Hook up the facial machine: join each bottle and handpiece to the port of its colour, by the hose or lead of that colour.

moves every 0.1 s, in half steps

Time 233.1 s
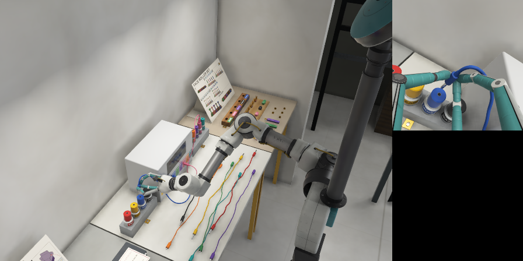C538 R431817555421546540545499589006t500480698i503502700m496501700e555744574

R496504498514500483500
R497512496514500483500
R498520495
R502524496
R501524498
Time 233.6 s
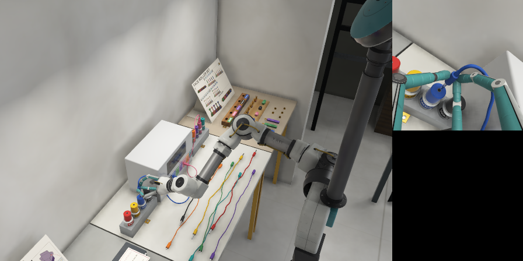C538 R431821555425549543544489589006t500479698i503502700m496501700e552743571

R501524498
R500524496
R502524496
R502526496500502500500
R500528496500516500500
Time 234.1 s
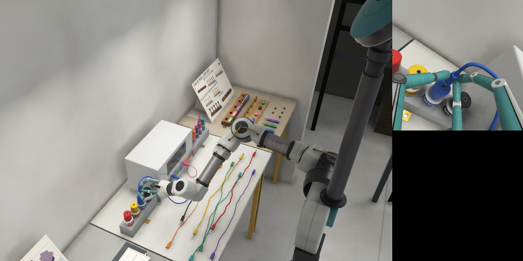C538 R431826555425549544545489589006t500479698i503502700m496501700e551746570

R499528493500526500500
R500530496500512500500t500521493i469482482m531483482
R504532502501488498500t500524492i466480479m534481480
R505524512501466498500t500526491i463479477m537479477
R509524514499458497500
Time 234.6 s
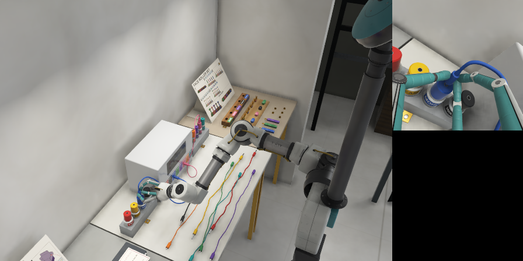C538 R431829555423548543543489590005t500480697i503502700m497501699e550749569

R505526507499480497500
R504528500499508497500
R501530489500532496500
R502530488500540496500t500527490
R503530495500520496500
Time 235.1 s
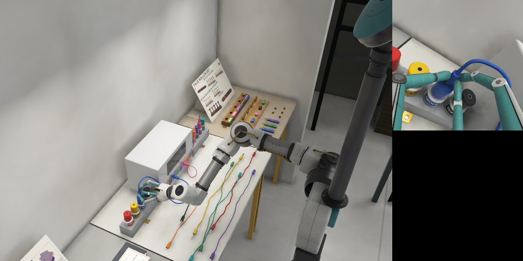C538 R431830555427548548550490586005t500481697i505502700m499502699e549751568

R504530505500492496500t500526491m535479478
R506528514500468496500i460478476
R506526514500460496500
R504526509500480496500
R502516501502506496500
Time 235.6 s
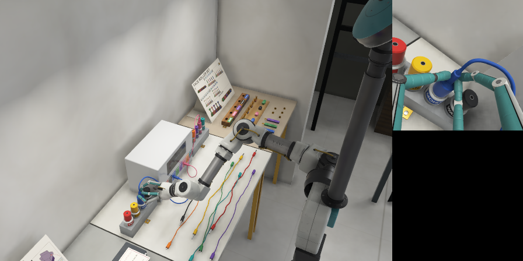C538 R431832555421548537537490592005t500481697i506502700m499502699e553751573

R503504495502518496500
R501496494
hold
R503496499501504498500
hold
